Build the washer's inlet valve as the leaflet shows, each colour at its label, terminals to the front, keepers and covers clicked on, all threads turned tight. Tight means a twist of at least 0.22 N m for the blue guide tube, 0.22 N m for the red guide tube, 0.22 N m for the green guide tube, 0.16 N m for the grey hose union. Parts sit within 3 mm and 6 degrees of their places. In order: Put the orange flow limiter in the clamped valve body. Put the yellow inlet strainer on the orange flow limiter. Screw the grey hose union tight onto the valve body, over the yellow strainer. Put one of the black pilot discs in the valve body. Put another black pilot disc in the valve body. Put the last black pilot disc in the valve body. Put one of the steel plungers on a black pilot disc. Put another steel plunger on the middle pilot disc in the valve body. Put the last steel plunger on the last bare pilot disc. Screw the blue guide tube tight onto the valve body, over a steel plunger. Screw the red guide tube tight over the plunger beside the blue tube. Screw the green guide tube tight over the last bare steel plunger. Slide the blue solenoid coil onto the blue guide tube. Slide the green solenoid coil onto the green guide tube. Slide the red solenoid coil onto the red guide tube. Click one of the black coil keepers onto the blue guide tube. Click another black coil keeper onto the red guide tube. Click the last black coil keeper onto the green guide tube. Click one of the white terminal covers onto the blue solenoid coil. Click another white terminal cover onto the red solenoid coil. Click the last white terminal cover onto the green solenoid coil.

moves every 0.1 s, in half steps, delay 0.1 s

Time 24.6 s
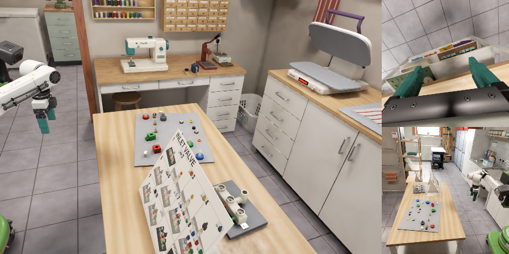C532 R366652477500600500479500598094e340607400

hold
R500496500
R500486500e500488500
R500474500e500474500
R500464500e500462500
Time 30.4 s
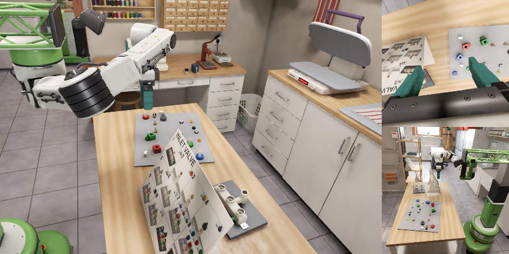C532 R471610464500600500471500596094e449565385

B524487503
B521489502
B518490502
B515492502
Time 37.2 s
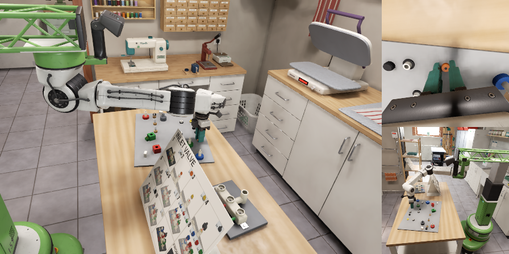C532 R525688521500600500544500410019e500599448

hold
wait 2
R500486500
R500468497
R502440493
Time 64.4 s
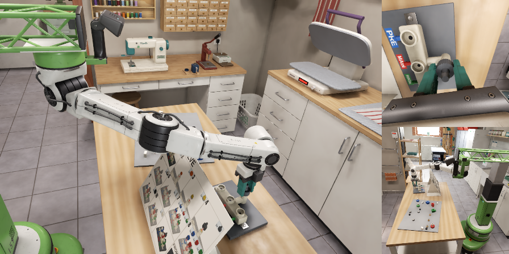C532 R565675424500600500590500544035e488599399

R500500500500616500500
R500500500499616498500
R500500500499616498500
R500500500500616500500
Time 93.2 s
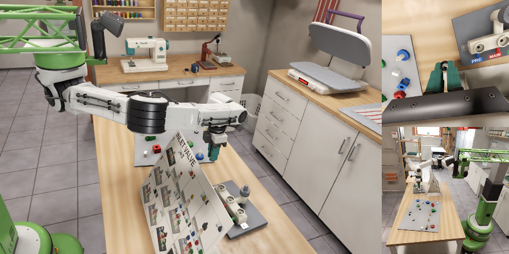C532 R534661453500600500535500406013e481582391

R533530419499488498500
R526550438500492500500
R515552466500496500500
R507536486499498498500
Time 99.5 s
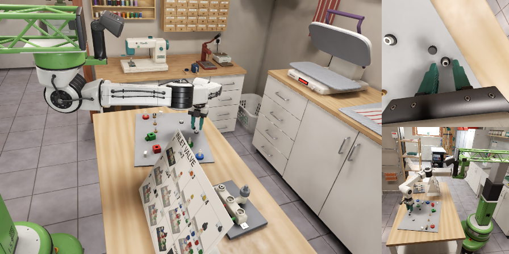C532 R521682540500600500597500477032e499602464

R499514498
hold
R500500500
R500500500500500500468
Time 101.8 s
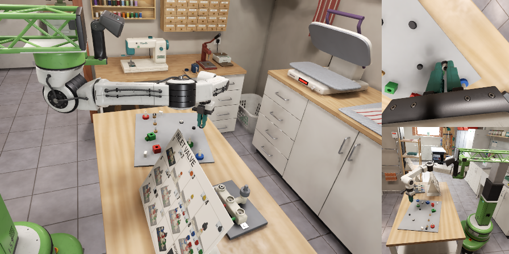C532 R526667519500600500593500463012e500590442

R523492395498522501500
R525490394500522500500
R525490394500522500500
R525492394500522500500
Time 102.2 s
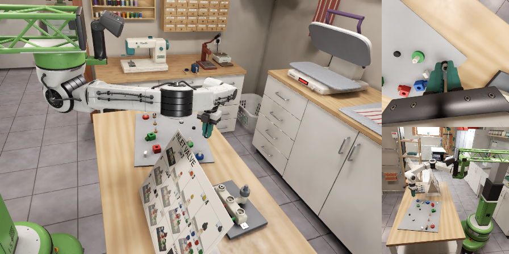C532 R532665495500600500586500448012e497587423

R525492394500522500500
R525492394498522501500
R525492394498520501500
R525492394500520500500
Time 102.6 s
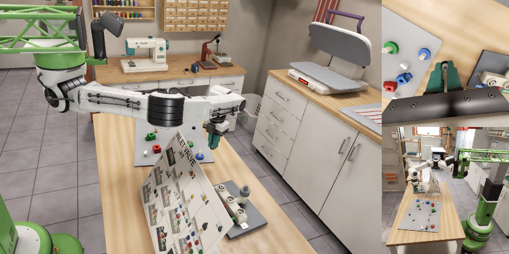C532 R537663472500600500576500435012e491586407

R525492394500522500500
R525492394500522500500
R525492394500522500500
R526492393499522498500
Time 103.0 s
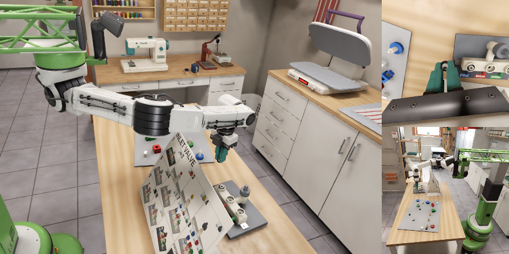C532 R543662449500600500564500423012e484585394

R526496396499522498500
R523504398500520500500
R519528412500518500500
R516550433498514501500
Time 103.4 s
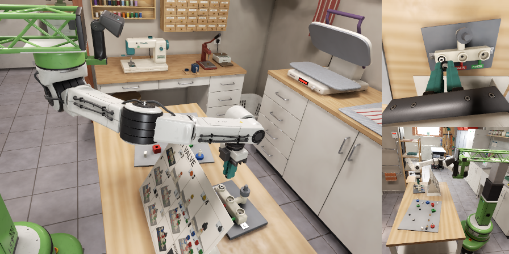C532 R548661426500600500551500414012e478586386

R510552462
R504538486499502498500
R500520497
hold
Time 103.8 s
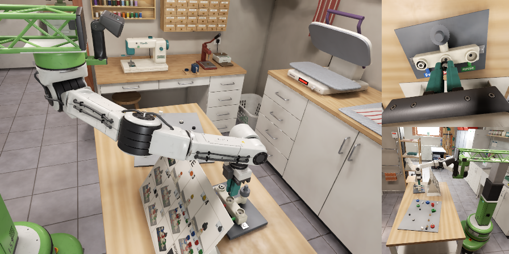C532 R551671417500600500545500411012e477592385

hold
hold
R500506500
R500514500
R500518500
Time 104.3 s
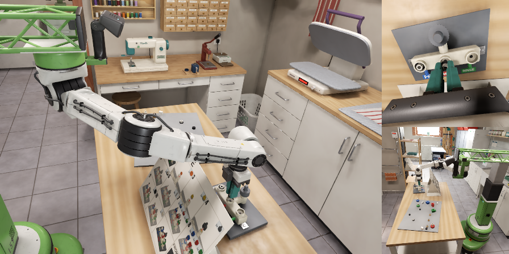C532 R551672417500600500545500411012e477593385

R498518501
R498516501
R500514500
hold
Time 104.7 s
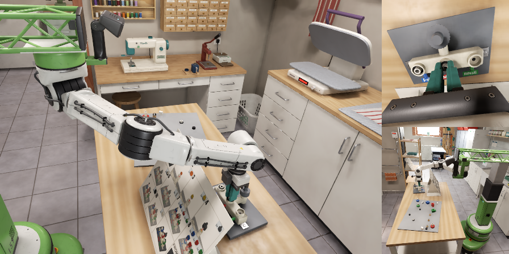C532 R551677417500600500545500411012e478595385

hold
hold
R500500500500500500514
hold
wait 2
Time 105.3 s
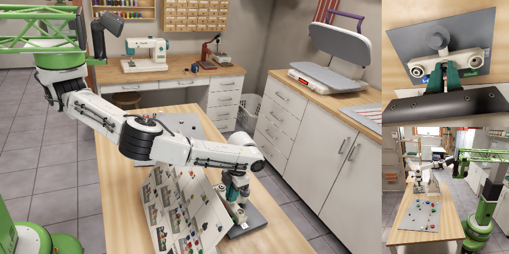C532 R551678417500600500545500411012e478596386

hold
hold
hold
hold
R499484498
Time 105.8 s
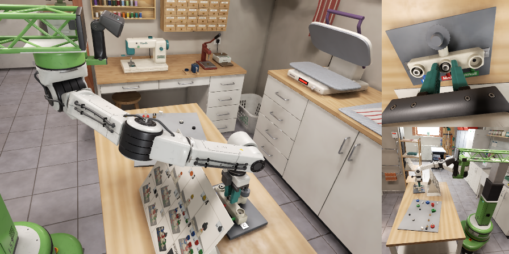C532 R551678417500600500545500411026e478596386

R498466501
R497440508
R491426521500500500506
R482440550
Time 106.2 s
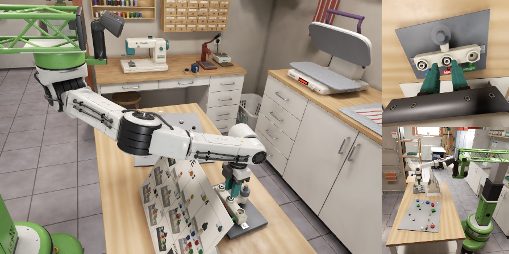C532 R550668418500600500545500411026e477592385

R471468583
R466490601
R464500602
R464504602
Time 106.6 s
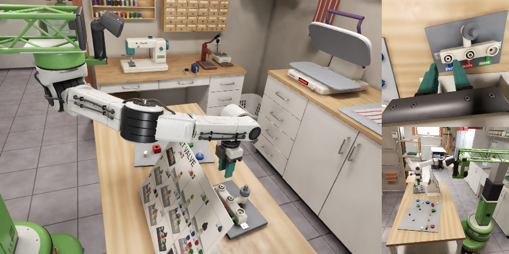C532 R544662436500600499545499411032e479585388

R466506601
R466506601
R464504602
R464504602
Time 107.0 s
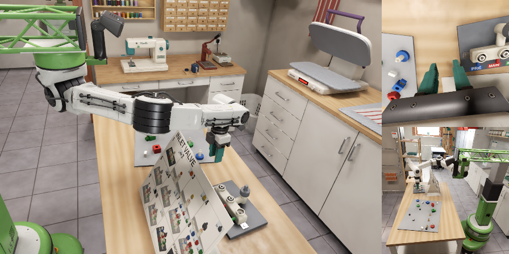C532 R536664458500600499545499411032e485583396

R464504602
R464506602
R464506602
R464506599
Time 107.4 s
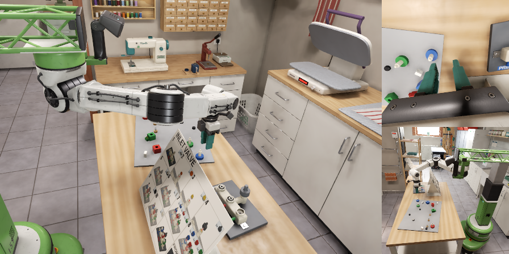C532 R529665480500600499545499411032e491583408

R466504601
R466504601
R464504602
R463506601
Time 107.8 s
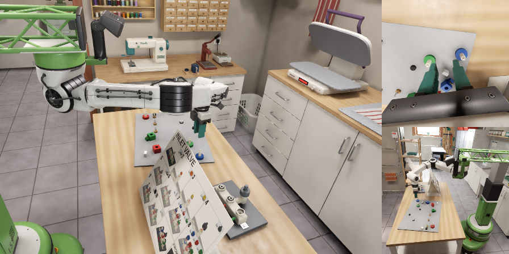C532 R521666502500600499545499411032e497584425

R464506602
R466506601
R466504601
R464504599
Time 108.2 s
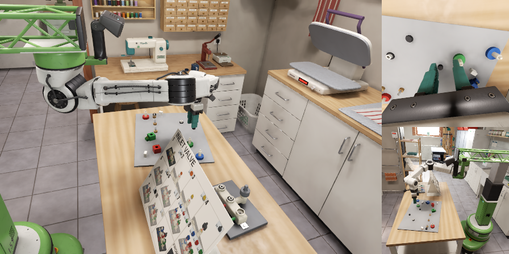C532 R513667525500600499545499411032e500586444

R464504602
R464506602
R464510599
R466518593
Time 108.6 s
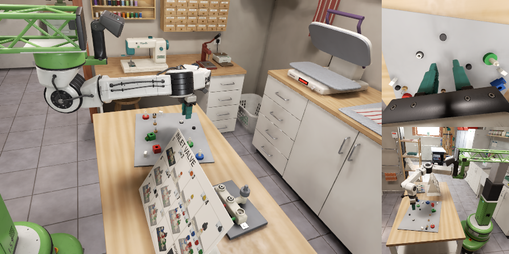C532 R506669547500600499545499411032e498589465

R471526583
R482528555
R491526526
R497516508
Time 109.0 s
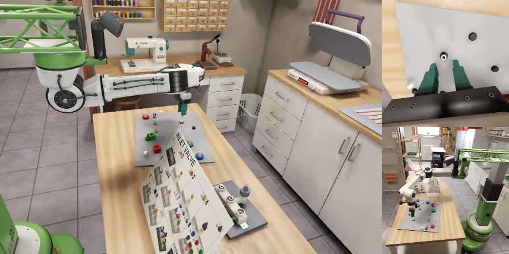C532 R500674562500600499545499411032e493595482

hold
hold
hold
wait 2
R500512500
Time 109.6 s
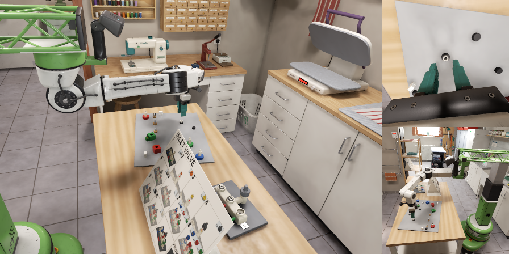C532 R500676563500600499545500411032e493596483

R500526500
R500538500
R502544499
R499540498
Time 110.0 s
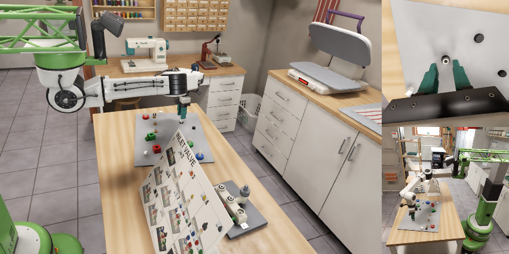C532 R500681563500600499545500411032e492599484

R499528498
R500512500
R500504500
hold
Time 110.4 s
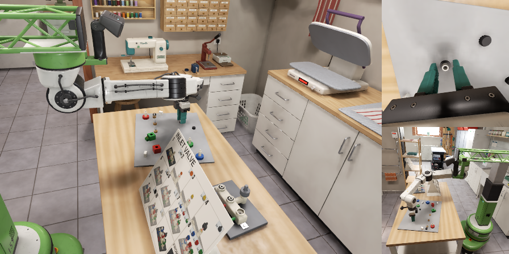C532 R500687562500600499545500411032e492603485

R500500500500500500468
hold
hold
hold
hold
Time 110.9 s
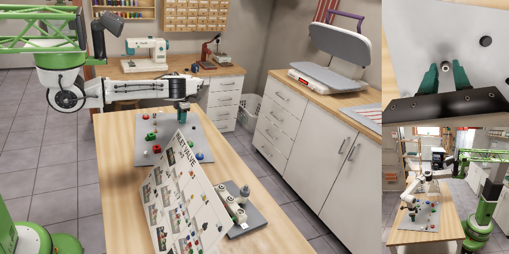C532 R500688562500600499545500411031e492603485

hold
hold
hold
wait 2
R500484500
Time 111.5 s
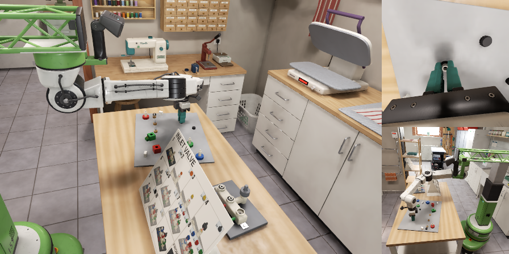C532 R500688562500600499545500411012e492603485

R499466498
R500440494
R505422485
R516426457
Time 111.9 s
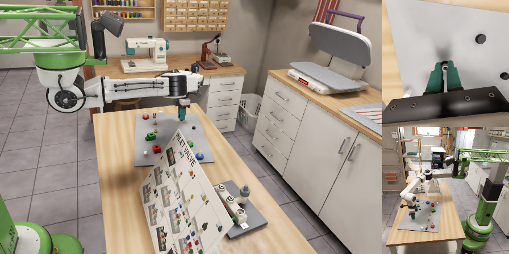C532 R500681562500600500545500411012e493599483

R525444425
R533468406
R534482402
R536492401
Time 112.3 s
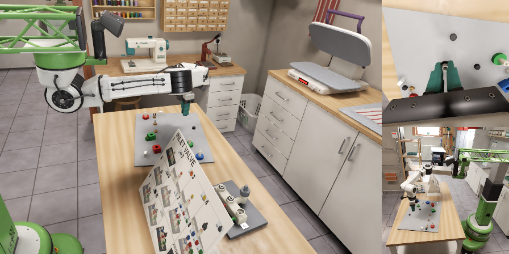C532 R505668548500600500545500411012e498589468

R537492399
R536494401
R536494401
R536494401500500500500e496498406
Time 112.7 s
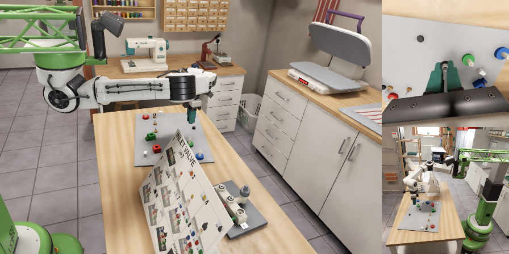C532 R513666526500600500545500411012e500586448

R536494398
R534494399
R536494401
R536494401
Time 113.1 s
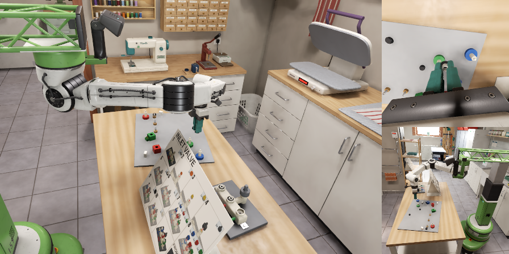C532 R521665504500600500545500411012e498585428

R534494399
R534494399
R537494399
R537494399
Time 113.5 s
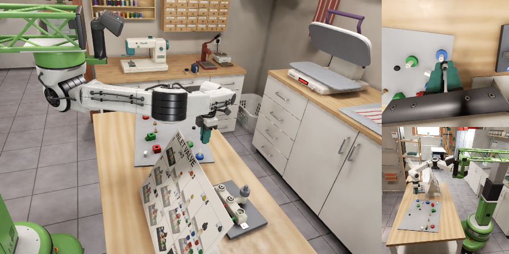C532 R529664482500600500545500411012e493584411

R536494401
R536494401
R536494401
R534494399
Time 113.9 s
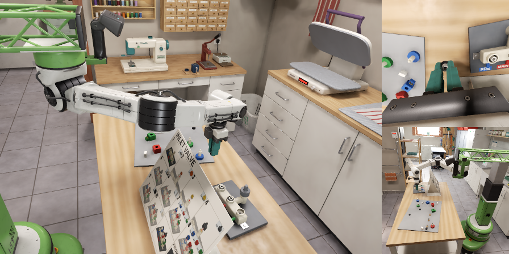C532 R537663461500600500545500411012e486584398

R534492399
R536492401
R536494401
R537494399
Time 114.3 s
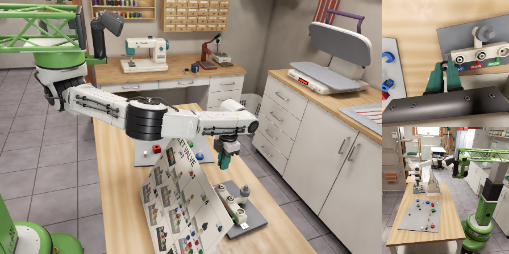C532 R545661439500600500545500411012e481585390

R537494399
R536498401
R534508405
R527532418
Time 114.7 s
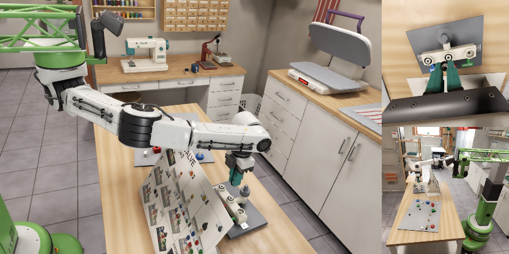C532 R553661417500600500545500411012e478587386

R522552439
R512552465
R505536488
R502518499
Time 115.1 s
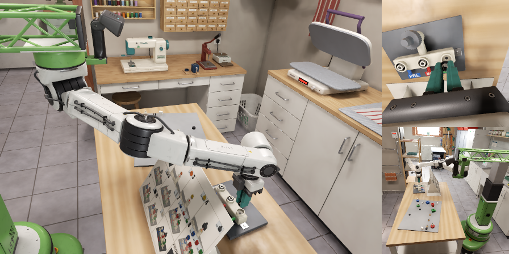C532 R558670403500600500545500411012e478595386

hold
R498500501
hold
R500500500
R500506500
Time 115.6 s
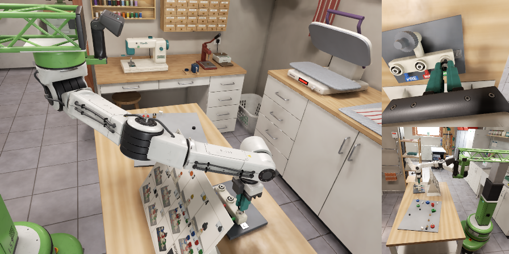C532 R558672403500600500545500411012e479596386

R498514501
R500518500
R500518500
R500516500
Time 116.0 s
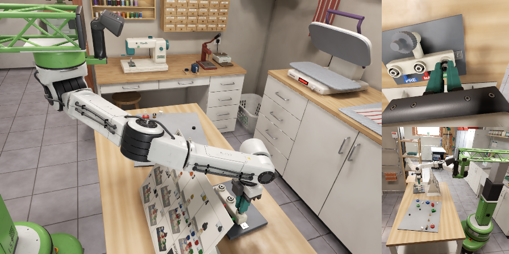C532 R558675403500600500545500411012e479597387

R499514498
hold
R500502500
hold
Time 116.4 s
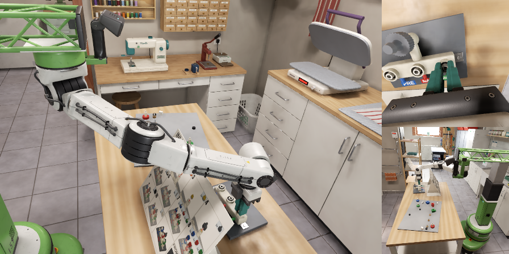C532 R558678403500600500545500411012e479599387

hold
R498500501500500500514
hold
hold
R500500500
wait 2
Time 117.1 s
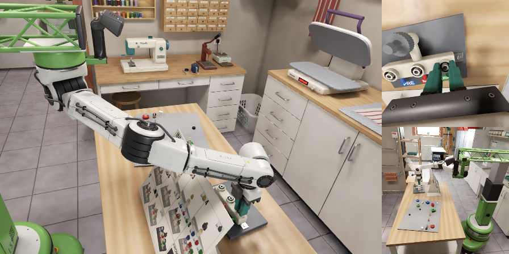C532 R558678403500600500545500411023e479599387

hold
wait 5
R500486500
R498466501
R495438507
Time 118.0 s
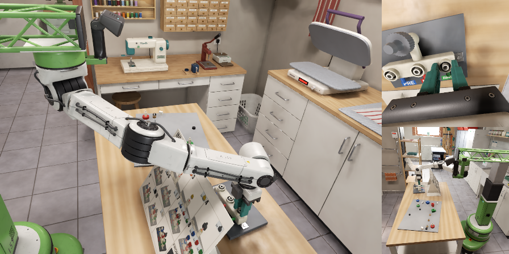C532 R558677403500600500545500411026e479599387

R487424519500500500497
R467440550
R446468575
R438490588
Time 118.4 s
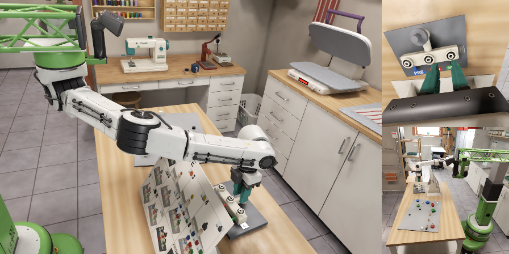C532 R554664408500600500545500411026e476590384

R436502592
R438506593
R438506593
R436506592
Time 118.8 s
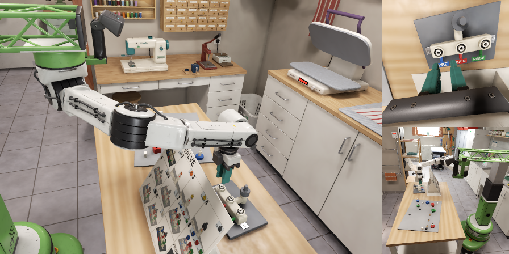C532 R541663428501600500545499411023e474585382

R436506592
R436506592
R436504592
R436504592
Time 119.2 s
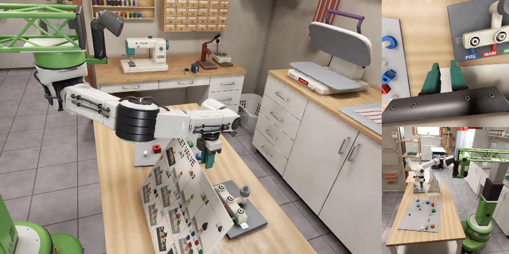C532 R529664445500600500545499411023e477582386

R436504592
R436506592
R438506590
R438506590
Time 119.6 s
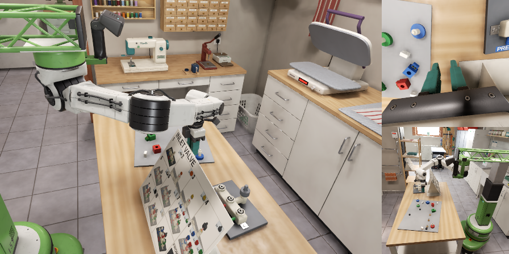C532 R513665468500600500545500411023e484581395

R436504592
R438504593
R438504593
R436506592
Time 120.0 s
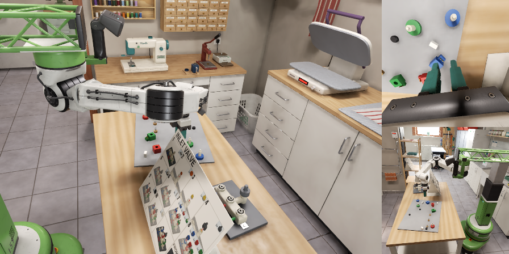C532 R500667488500600500545500411023e492581410

R436506592
R438504590
R438504590
R438506590
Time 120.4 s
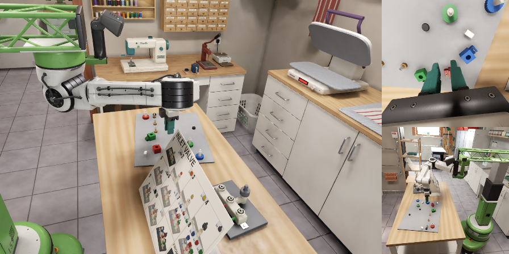C532 R486668508500600500545500411023e498583431

R438508590
R441516585
R446526575
R464530550
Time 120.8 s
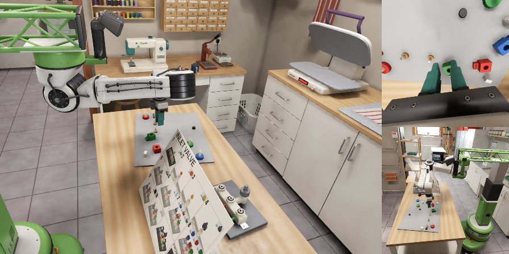C532 R473670527500600500545500411023e500586454

R482526526
R497516508
hold
hold
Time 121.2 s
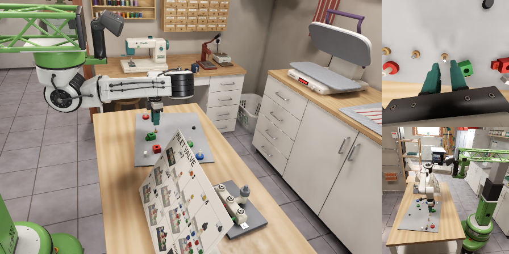C532 R468676534500600500545500411023e499590463

hold
hold
R500510500
R501522502
R500532503
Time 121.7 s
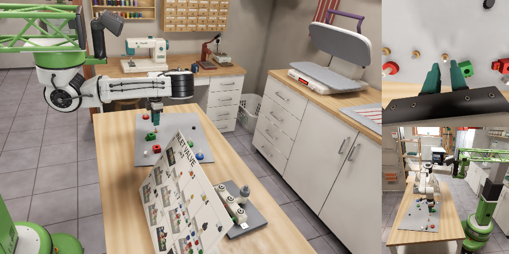C532 R468676535500600500545500411023e499591463

R501536502
R500534500
R500524500
R500512500
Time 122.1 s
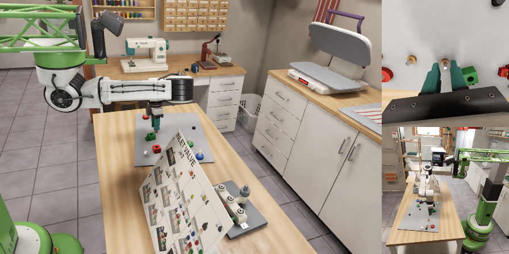C532 R468684535500600500545500411023e499595464

hold
hold
R500500500500500500477
hold
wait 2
